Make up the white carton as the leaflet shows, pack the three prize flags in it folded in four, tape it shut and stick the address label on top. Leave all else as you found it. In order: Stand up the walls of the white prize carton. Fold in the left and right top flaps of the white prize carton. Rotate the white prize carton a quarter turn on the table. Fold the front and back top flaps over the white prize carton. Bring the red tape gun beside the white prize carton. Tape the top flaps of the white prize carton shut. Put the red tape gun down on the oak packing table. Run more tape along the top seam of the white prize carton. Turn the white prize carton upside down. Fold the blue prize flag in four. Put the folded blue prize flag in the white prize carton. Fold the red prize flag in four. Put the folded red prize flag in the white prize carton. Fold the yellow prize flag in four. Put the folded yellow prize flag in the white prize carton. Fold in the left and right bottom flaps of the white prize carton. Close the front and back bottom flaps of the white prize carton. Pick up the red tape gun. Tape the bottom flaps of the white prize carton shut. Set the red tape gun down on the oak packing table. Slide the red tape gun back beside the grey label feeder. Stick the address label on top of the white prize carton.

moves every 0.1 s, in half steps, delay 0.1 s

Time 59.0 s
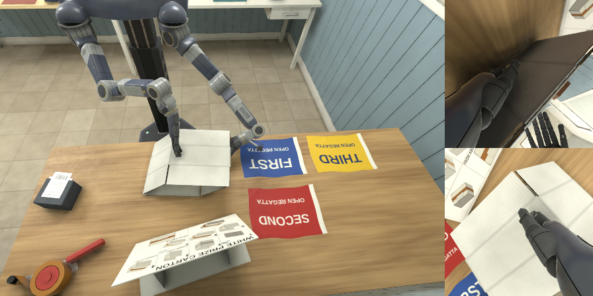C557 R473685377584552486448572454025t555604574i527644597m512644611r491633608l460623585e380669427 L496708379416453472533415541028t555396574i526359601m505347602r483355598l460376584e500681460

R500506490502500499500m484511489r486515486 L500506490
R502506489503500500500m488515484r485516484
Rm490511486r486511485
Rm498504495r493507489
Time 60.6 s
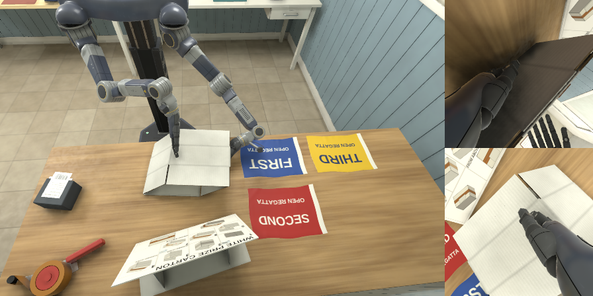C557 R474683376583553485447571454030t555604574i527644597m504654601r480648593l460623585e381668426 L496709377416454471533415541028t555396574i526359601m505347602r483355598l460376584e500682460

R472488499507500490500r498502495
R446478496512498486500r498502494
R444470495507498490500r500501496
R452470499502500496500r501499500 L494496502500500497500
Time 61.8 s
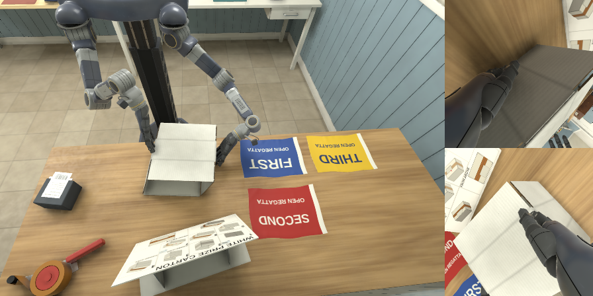C557 R447670374589545489455579458030t555604574i527644597m505653602r482645597l460623585e363676422 L489704376406481471507407536028t555396574i527359600m505347602r483355598l460376584e504684472

R435482497500500490500 L478484497505500474500e516484508
R433486498501500492500 L478486497504502472500e518478504
R430490498501500492500 L478488497505502474500
R428496497501500492500e454522510 L478490497505502474500
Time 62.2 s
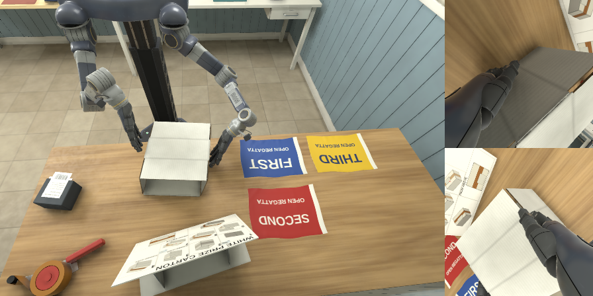C557 R433667373592539489460582459030t555604574i527644597m504654602r482645597l460623585e355680423 L484702375404503471488406532028t555396574i526359600m505347602r483355598l460376584e507681474

R426502496501500492500e453524514 L478492497505502474500i500501500
R426508496500500490500e456528518 L478490497505500474500
R429518496500500490500 L478492497505500474500i500497496
R435528497501500492500 L478494497505502474500
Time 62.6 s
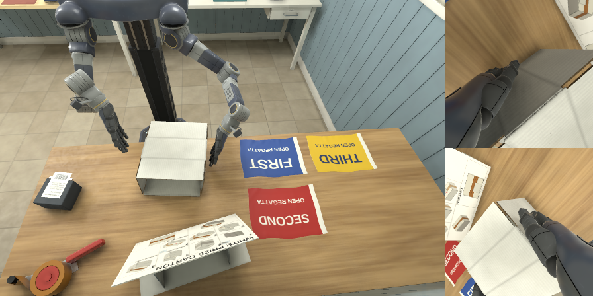C557 R417667372594532489466585459030t555604574i527644597m504654602r482645597l460623585e345686427 L480701374407523473469409528027t555396574i526362603m505347602r483355598l460376584e510676474

R449538499501498492500 L478496497505502474500
R462544499501500492500 L480496497503502475500
R477530500501500494500 L487496500502500486500i501497496
hold
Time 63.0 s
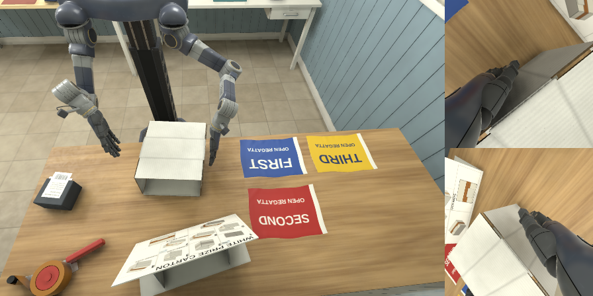C557 R406675371596526490472587460030t555604574i527644597m504654602r482645597l460623585e339695435 L476701373413543475452416526028t555396574i526360601m505347602r483355598l460376584e512671471

L500500503500500500500
hold
hold
hold
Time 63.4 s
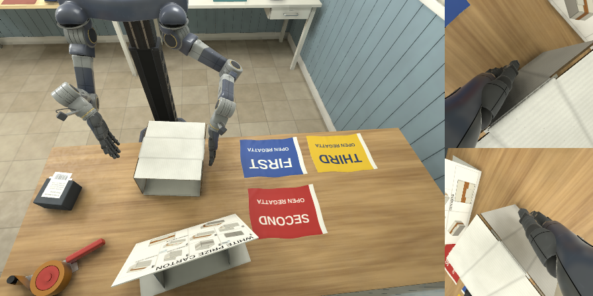C557 R405676371596525490473588460030t555604574i527644597m504654602r482645597l460623585e339695436 L475701373414544475450417525028t555396574i527360601m505347602r483355598l460376584e512670470

R513514500508502504500 L494496499504502499500
R529530498514504509500 L492492493510506500500
R536534498516504511500 L491492492513506500500
R536534498518504511500 L491494492513506500500
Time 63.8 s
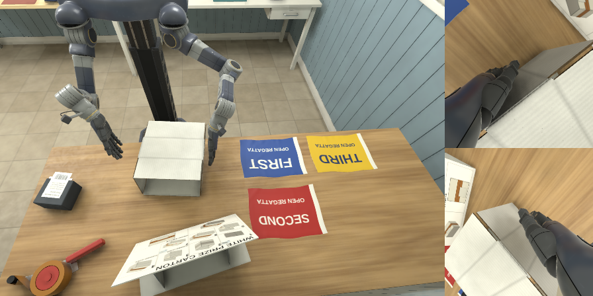C557 R408680371595529490469589465030t555604574i527644597m504654602r482645597l460623585e340694434 L475700372413545478451416523028t555396574i527359601m505347602r483355598l460376584e512669467

R536534498518504511500 L492492493510506500500
R533534497516504511500 L491490494510504500500
R532536499516504511500 L490492493513504500500
R533536497517504509500 L491492492513506500500
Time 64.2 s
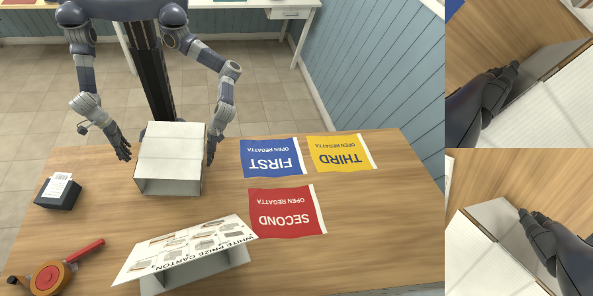C557 R417688369592538492461590479030t555604574i527644597m504654602r482645597l460623585e346691431 L473699370413546486452414517028t555396574i527359601m505347602r483355598l460376584e511664461

R536534498516504508500 L491492492510506500500
R537530499512504506500 L490494493510504500500
R540524500506502505500 L485496497508504501500e491484474
R541518501 L480498500e494488482
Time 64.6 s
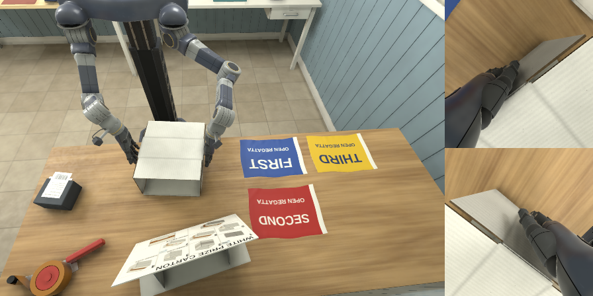C557 R425696369589545495455589491030t555604574i527644597m504654602r482645597l460623585e352688428 L471698368412547494453413511028t555396574i527359601m505347602r483355598l460376584e509661453

R525510503 L486500501502500499500e496496491
hold
Rt502500500m500499501 Lt501500500i500497496
Ri500499501r500500501
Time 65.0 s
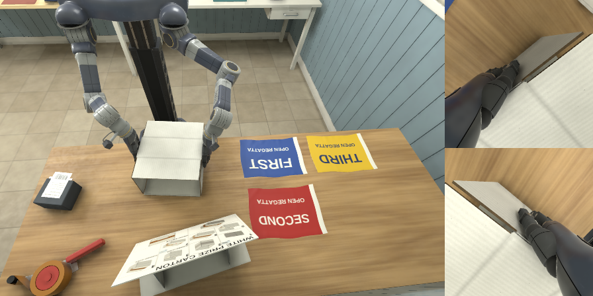C557 R431699368588546495453588492031t555604574i527644596m504654601r483645597l460623585e355687428 L469698368412547495453412509028t555396574i527359600m505347602r483355598l460376584e508659452

R501498502t499500500 Lt499500500i500497495
R504498502m500499502 L492498503i500497495
R507498502i500499501r500500499 L490498503i500497496
R510496503t499501501r500501498 L484498502t501500500
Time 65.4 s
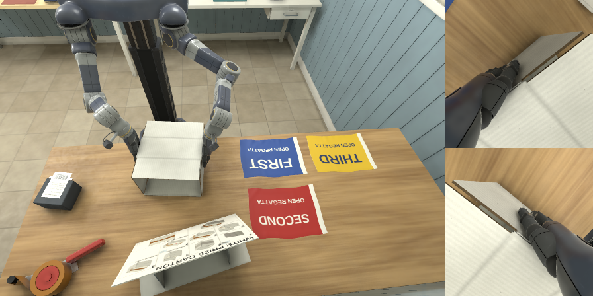C557 R431699368588546494453588492030t555604574i527644596m505654601r483646597l460623585e355686428 L469698368412547495453412509029t555396574i527358599m505347602r483355598l460376584e508659452

R512496503t500500501m499500500r499500500 L481498502t503501500i500498497
Rt499500501m500499501r500499500 Lt502501501i500498496
R496498505t500500501i500499501m500499501 L498498504t499500501i500498496r500503503
R496498505499498498500t501499501m501500500r500500499 Li500499496
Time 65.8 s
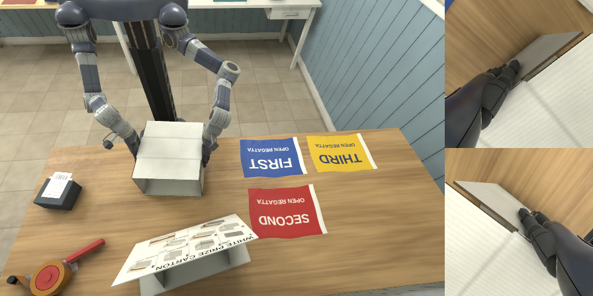C557 R431699368588546494453588492030t555604574i527643596m504654602r482645597l460623585e355686428 L469698368412547494452413509029t556396574i527357597m505347602r483355597l460376584e508659452

Rm500499500r500501498 Lr500502501
Rt501500500i500501500m500500499r500502497 Li500499498r500499498
L496498501500500500500i500501502
Rr500502496 Li500501503r500500499
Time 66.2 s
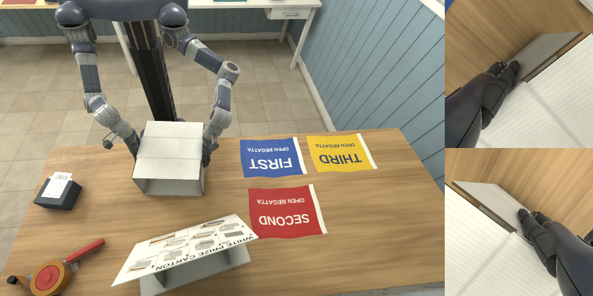C557 R431699368588546494453588492029t555604575i527643597m504653602r483644599l460623585e355687428 L469698368412547495453412509030t555396575i527355594m504347602r482356598l460376584e508659452

Rt501500499r500502496 Lt501500500
R501494504501498494500t500500499r500502495 L495498504499502506500r500500501
R502490503500498490500r500503494 L494498502498502511500r500500501
R502490503499500488500t499500500i500497503r500503494 L491498502500500513500t501501500
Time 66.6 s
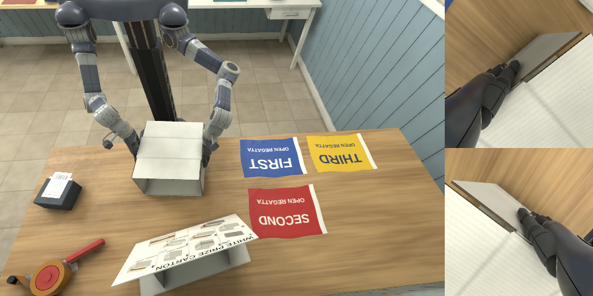C557 R431699368589545495455589492030t556604574i527644597m504653601r483645597l460623585e355687428 L469698368411546495454412509030t556396574i527356596m504346601r482355597l460376584e508660452

R502490503499500488500i500497503m500499502r500500499 L490498503500500513500
Rt502500500i500498502m500499502r500498503 L490500503500502510500t500500501m500502503
Rt502499501i500498502m500498503 Lm500503504
Rt499500501i500498502m500497504r500499502l500499501 Li500503503m500504505r500503504
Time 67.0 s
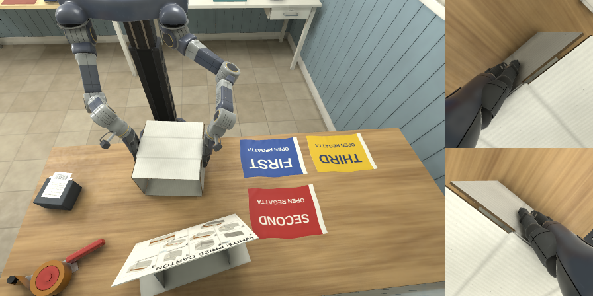C557 R431697368591540494459591492032t556604574i527645595m504656599r483647594l460624584e354688429 L469697368409541495459409510032t556397574i527354595m504344599r483353595l460376584e508661452

Ri500497503r500499502 L488502501500500507500
Rm500495505 Li500503503r500503504
R505494504m500495506r500498503l500498502 L487498503i500503503m500504505
R505484504r500498503 L487488503i500503504
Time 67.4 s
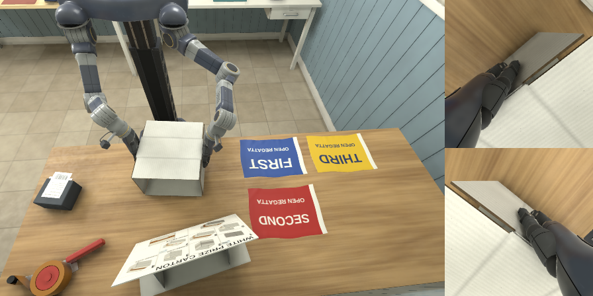C557 R431697368591541494459591492032t556604574i527645595m504656599r482647595l460624584e354688429 L470697368409541495459409509031t556396575i527355595m504345600r483354596l460376584e508661452

R505472504i500497503m500495506r500498504 L487476503m500505505
R505466504i500497504m500495505r500496505 L487468503t500500499m500506506
R506464505i500497504 L488464504i500504505r499503504
R506464505i500496504m501494506r500498503 L488464504m500506507
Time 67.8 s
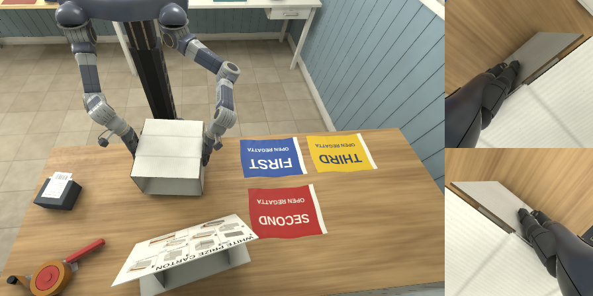C557 R431693368591541494458591492031t555604574i527644595m504655600r482647596l460623585e355686427 L470693368409541495459409509031t555396575i527355595m505345599r483353596l460376584e508659452

R505466504i500496504r500497504l500498502 L487468503i500504504
R505478504m501494507r500496505 L486480501i500505505r500505505
Ri499496505r500494506 Li500504504m499507508
Rr500493507l500498502 L487496503i500505505
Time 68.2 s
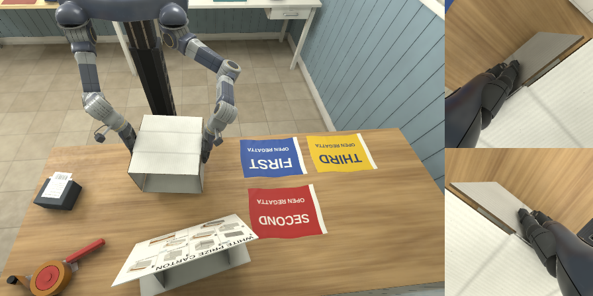C557 R431688368591541494458590492030t555604575i527643596m505654601r482646597l460622585e356683425 L470688368409541495459409509031t556396574i527356596m505345600r482354596l460376584e508657451

Rr500495505l500498502 Lr500505504
Ri500497503m500495506r500497503l500498502 Lm500507508r500505505
Rl500498502 Li500505506m500507508
Ri500498503 Li500504505m500508508r500504504
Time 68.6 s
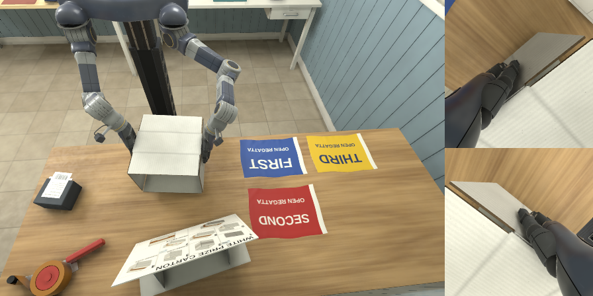C557 R430688368591542494458590492029t555604575i527643597m504653602r482645598l460621586e356683425 L470688368409541495459409509030t556396574i527357596m504346601r482355597l460376584e509657451

R506492505497500492500m501496504r500497503 L482492503496502508500i500505505m500507507
R502484509491498492500l500499502 L476486508490502507500m500507507r500504505
R495478514484498492500i500498502m501496504r500497503 L471480512485500507500m500507508r499503504e510512523
R492476516481498492500m501495506l500499502 L468474514482500509500i500505506r500504505
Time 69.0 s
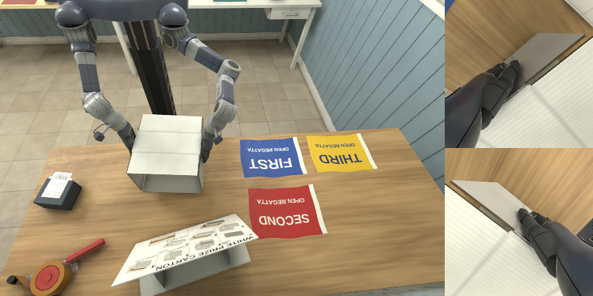C557 R430686368591542494458590489030t555604575i527644597m504654601r482645597l460622586e355684426 L469687369409541494459410512030t556396574i527357597m504346601r482356597l460376584e509658452

R491474514480498493500l500500501 L467472515479500509500i500505506
R489474516478498491500m501494506 L467474515478502507500m500507507
R488476517476498491500t501500500i500497504l501497503 L467476515478502507500i500504505
R486476518474498492500i500496504r500496505l500499500 L463476518476500508500i500504504
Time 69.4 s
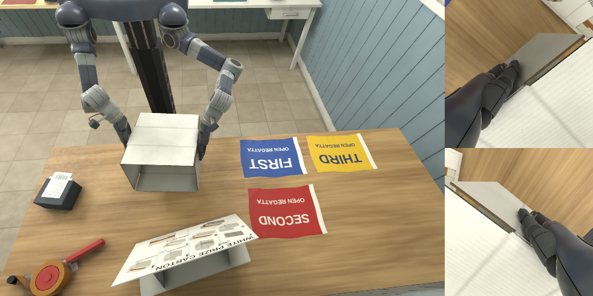C557 R426681371591540488458588476030t555604575i527644596m504654601r482645596l460623586e352687428 L465682371409540487458413525029t556396574i527357597m504347602r482356598l460376584e512660459

R486476518474496492500 L462478519473500508500
R483476518471496492500i499496504l500501498 L459478519472502509500i500503503
R483480518471496492500i499497502e473528528 L459480519472502509500i500504504e497534532
R483484518470496493500l500501498e471530532 L457484520470502507500r499504504
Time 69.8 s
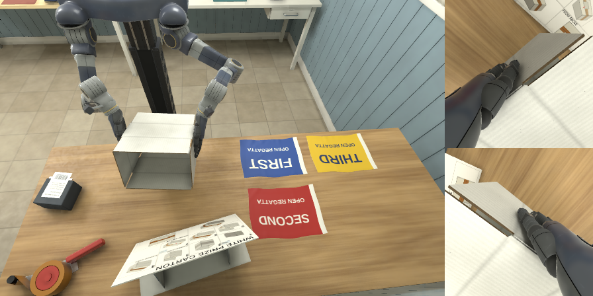C557 R421677373591537481459581458030t556604575i527643597m504653602r482645598l460621587e348692432 L461677374409536479458419541030t556396574i527357597m505347602r483356598l460376584e513667467

R482486519468496491500i500498502l500501497 L457486520469502506500m499507507
R480490520468494491500i500497504l500501497 L456490518469504506500
R480494520468494491500l500501497 L455496520469504506500r500503503
R481498517467494493500l500501497 L455500520469504506500i500503504
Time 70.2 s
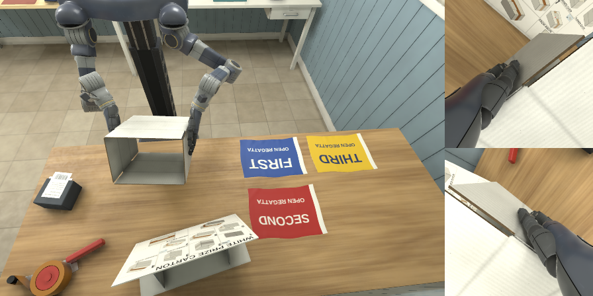C557 R415674376591532474459570441030t556604575i527643597m504653602r482645598l460622587e342699440 L455675377410531470457431558029t556396574i527357597m504347602r482356598l460376584e512674476

R481504517467494493500i500498503m500495506l500501496 L456502518468504507500
R481508517467494493500 L455508517466504505500i500503504
R481512517467492493500i500498503l501499498 L455512517468504504500i500503503m500506507e452560539
R481514517467492493500i500499501m501494506r501496504 L455516517468504504500i500504504e446556541
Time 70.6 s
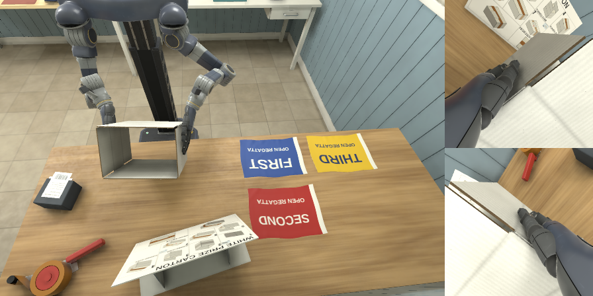C557 R409675378592524469461553425030t556604575i527644597m504654602r482645597l460623584e338707455 L448675380410523463457447573030t556396574i526357597m504347602r482356598l460376584e504687485

R482518516468494494500i500498502l500500501 L455520514470504503500i500503503
R483524513470494493500i500497503l499500502 L457524513470504503500
R483528513470492493500i500498502 L456526511470506503500i501503503
R484530512471492495500i499499501l500499502 L456528511470506503500m501506507
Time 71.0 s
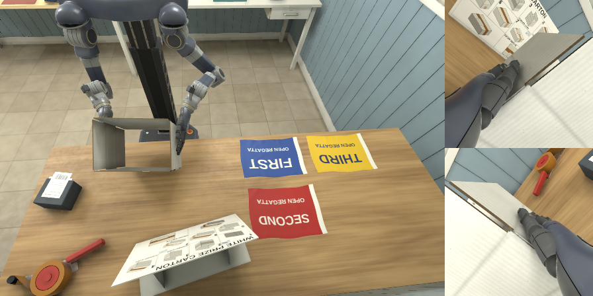C557 R402679380593515465462534414029t556604575i527643598m504653602r483644598l460623584e338713476 L442680382411514457455466582030t556396574i526357597m504346602r482356598l460376584e491699495

R487530510472492493500l500501500 L457530510471506502500r501503504
R489532508474492495500i499499500 L456528508473506501500m501506506e487504525
R489534508475492497500i500499500r500497503 L458530507474508502500e522486516
R490534507476492495500i500499500 L462536506476508501500m501506506e516490511
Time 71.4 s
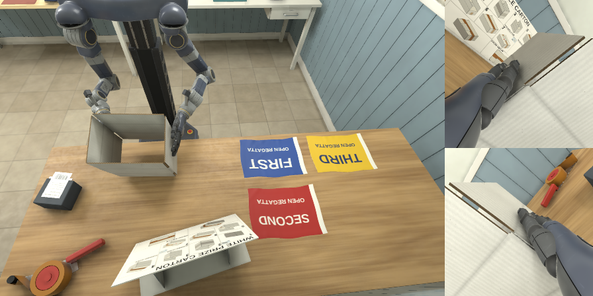C557 R397686381593506464464515408029t556604575i527643598m504653602r482644598l460623585e343713493 L436686383411505454454485587031t556396574i527356596m504345601r482354597l460376584e480705504

R494534505479492496500i500499499m501495505 L465538507480506500500m501508508r501504504e475510507
R494532505480492497500i500500498 L464530505480506500500m501508508e455522504
R494528505482492496500i500501497 L464524505480508500500i500504504r500504504e469516496
R496526505483492498500i500502496m501495506 L468524504482508499500m500508508e487506493
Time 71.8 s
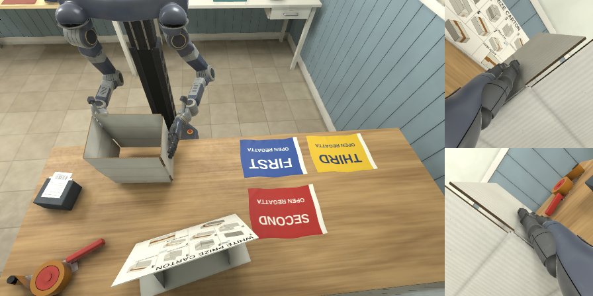C557 R392693381593499464464500407030t556604575i527643598m504653602r482644597l460623585e345711500 L432694384412498453453500588030t556396574i527357597m505346601r483355597l460376584e477705507

R502520506486492498500i500502495r500497504 L474520505486506501500i500503504e496504491
R506508505t499500500i500503494 Li500504504m500508508r500503504e501502492
R509500506497492500500l500498502 L484502505497508500500i500503503m500508509
Ri500499502 Lm500507508
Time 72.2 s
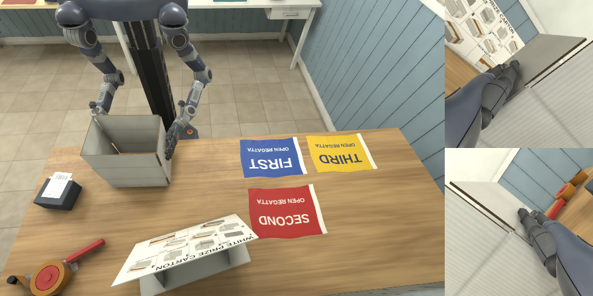C557 R390698381593494464464492407031t555604574i527645594m505654601r482646597l460624585e346711500 L429698384412494453452508588029t556396574i527358598m505347602r482356598l460376584e475706507

Rm500494507l500498501 Li500503503r500502502
Rl500500499 Lm500507507
R513502507t499501500i500498502m500495506 L485502507
R513504507m501496505l501499501 L485506507i500501502
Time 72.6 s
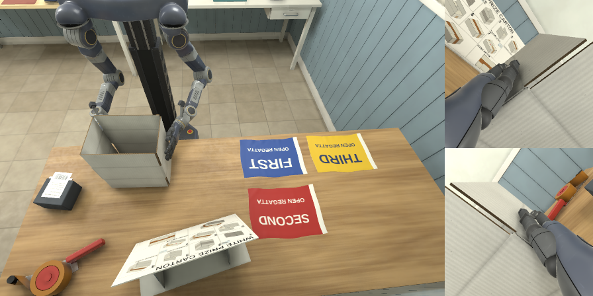C557 R390698381593495464464492407031t555604574i527645595m504654601r482646597l460623585e346711500 L429698383412494453453508588029t556396574i527358598m505347603r482356598l460376584e475706507

R512506506t501500500m501495505r501496505l501500501 L485506507m500506506
R512506506i500500501m501494507l501499501 L488506504r500502502e507498492
R516506508t502499500i500500501r501494506l500499501 L495506504i500502503e510498493
R515504506t499500500i500499502m501494506r501494506 L492506503i500501502e510498493
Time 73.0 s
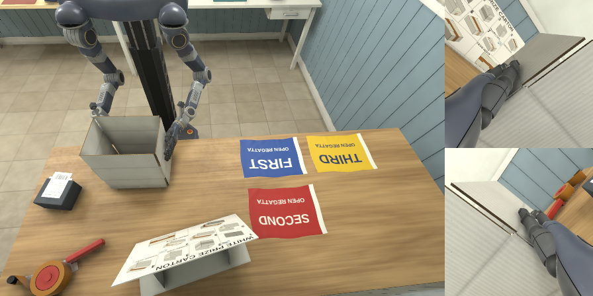C557 R389700381593495464463492407031t555604574i527645595m504655600r482646596l460623584e347711501 L428700384412494453453508588030t556396574i527356597m505346601r482355597l460376584e474707507

Rt501500500i500498503m501493507 L488504504e510498493
Rt499500500i500498502m500494506 L486502505i499502503
Rt500500501i500500501m500493507 Li499502502
Ri500498502m499493507 Lm498508508r499503503
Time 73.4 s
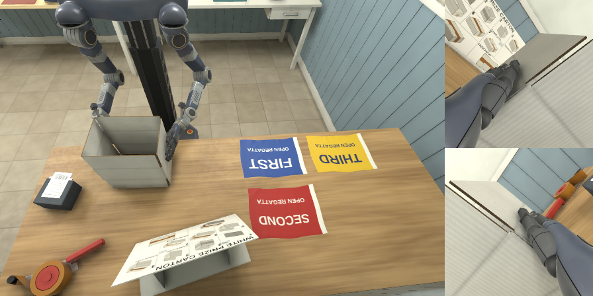C557 R390701381593495464464492407030t556604574i527644596m505654601r483645597l460623585e346711501 L429701384412494453453509588030t556396574i527357597m505346602r483355597l460376584e474706506

R510498507r499495505 L489500506i499501501
R499498506i500500499m499493507 L499500506r498503503
R491500504t500500499i500499501 L509500506i499501501
R481500502m499494506r499496504 L516502505r499502503
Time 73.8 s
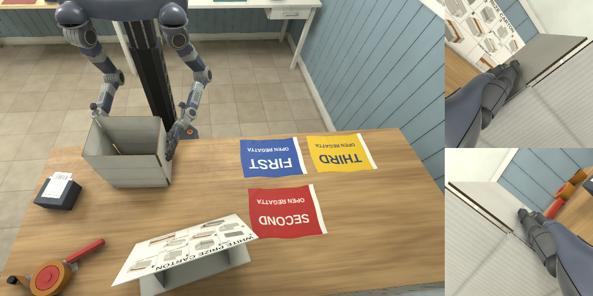C557 R389701381594495465465491407029t555604575i527643597m505651604r483643599l460622585e347711500 L430700384411494454454509588029t556396574i527357598m505348604r482357599l460376584e476706506

R477498500m499496504r499497503 L522502506i500500499r500499500
R473498501i500500499m499499501r500502498 L524500505i500499499m498503503r501498498
R473498501i500500499m500504496r500505496 L524498505m500495496
Rm500506494r500505495 Lm501493493r500499498
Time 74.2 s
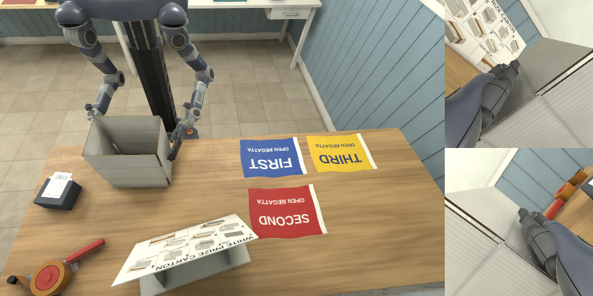C557 R384701381594494467467492406026t555604574i527643597m504647608r482640602l460622585e347711500 L434701384411494456455509589026t556396574i527357597m503354609r482356599l460376584e478705507

L504498502
hold
Rr501499500
Ri500500501r501499500 Lm500499499
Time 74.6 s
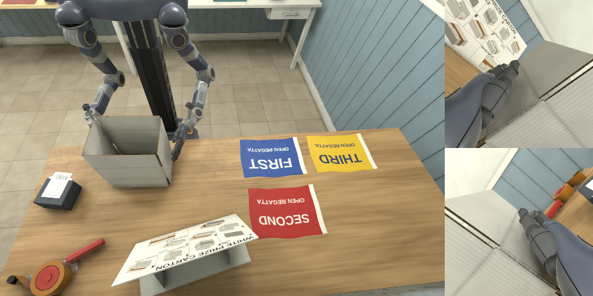C557 R383701381594494467467492406029t555604574i527643596m504653603r482642601l460622585e347711499 L436701385410494456456508589029t556396574i527357597m504347603r482355597l460376584e479704507

Rr500503496
L501500502
L501502502
hold
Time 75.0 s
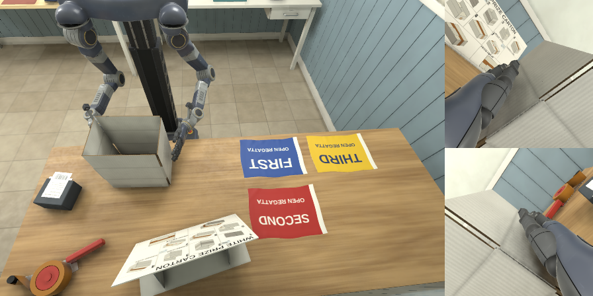C557 R383701381594494467467491406029t555604574i527643597m504653602r483641602l460622585e347711499 L436701385410494456456509589030t556396574i527357597m504346602r482355597l460376584e479704507

Ri500500499
hold
hold
R498496501i500501500 L498494501
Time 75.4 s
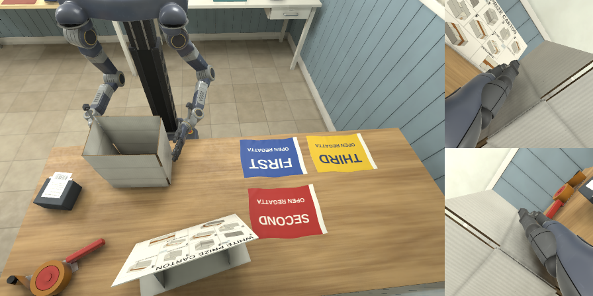C557 R383701381594494467467491406029t555604574i527643597m504653602r483642602l460622585e347711499 L437701385410494456456509589030t556396574i527357597m504346602r482355597l460376584e479704507

R498484501e502484499 L498484501e502484499
R498470501e502468499 L500470503e502468499
R500458503e500460500 L500458503e502460499
R498448504e500460500 L500448503e506458498
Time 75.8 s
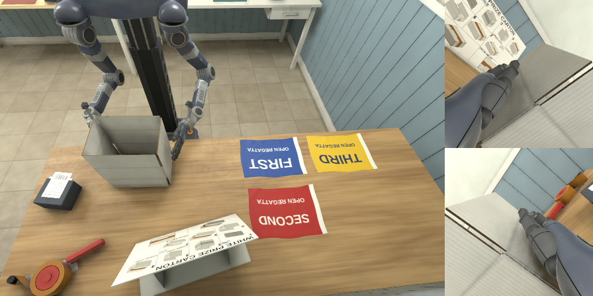C557 R383697381594494467467491406030t555604574i527644597m504653602r483642602l460622585e347708499 L437697384410494456456509589030t556396574i527357597m504346602r482355597l460376584e479701507

R497448502e499460498 L498448501e506458498
R498458501e499460498 L498456501e502460499
R501462502e499460498 L498462501e497462500
R500462503e500460500 L500462503e497462500
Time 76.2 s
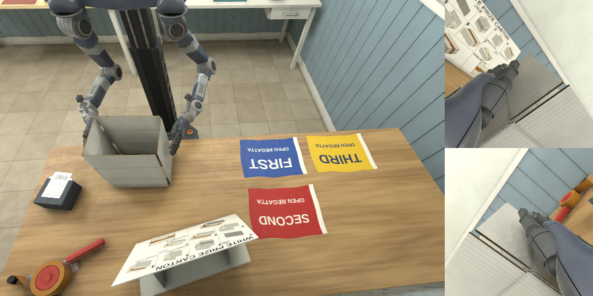C557 R382686381594494467467492406030t555604574i527644597m504653602r483642602l460622585e347699499 L437687384410494456456509589030t556396574i527357597m504346602r482355597l460376584e480691507

R500460503e500460500 L500460503e500460500
R500458503e499460498 L498460501e500460500
R498460501e499460498 L498460501e499460498
R498460501e500460497 L500460503e497460500
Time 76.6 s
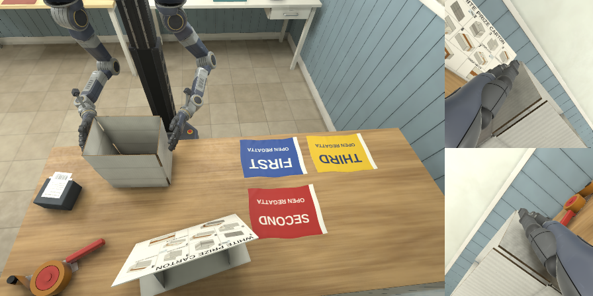C557 R383678381594494467467491406030t555604574i527644597m504653602r483642602l460622585e347690499 L437678384410494456456508589030t556396574i527357597m504346602r482355597l460376584e480682507

R498466501e502460499 L498466504e496462501
R500480503e500468500 L497478502e493472500
hold
hold
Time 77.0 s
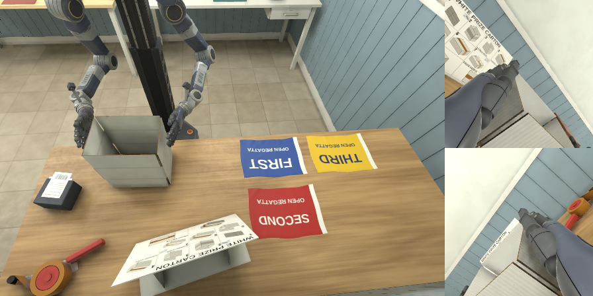C557 R383671381594495467467491406030t555604574i527644597m504653602r483642602l460622585e347682499 L436671385410494456456509589030t556396574i527357597m504346602r482355597l460376584e479674507

hold
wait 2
L500498503
hold
hold
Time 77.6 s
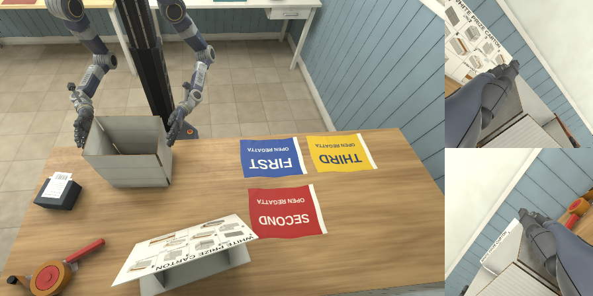C557 R383671381594494467467491406030t555604574i527644597m504653602r483642602l460622585e347681499 L437671384410494456456509589030t556396574i527357597m504346602r482355597l460376584e479674507

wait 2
L500498503
L504498505504502502500
L509498508505506504500e518490501
L512496509508508504500e521488501
L514494509512508506500e528484501
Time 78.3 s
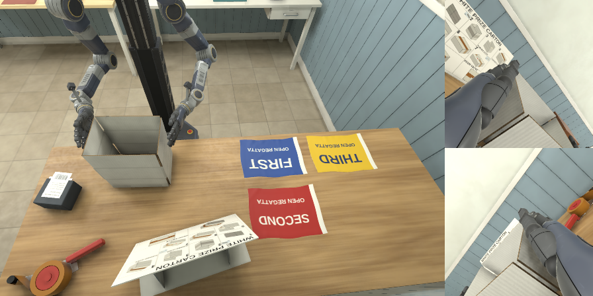C557 R383671381594494467467491406030t555604574i527644597m504653602r483642602l460622585e347681499 L438671385409494458458505591030t556396574i527357597m504346602r482355597l460376584e482672507

L517492512516508508500e534480502
L520490513519510508500e540476500
L521488511519512508500e545470496
L524486509522512509500e548464494
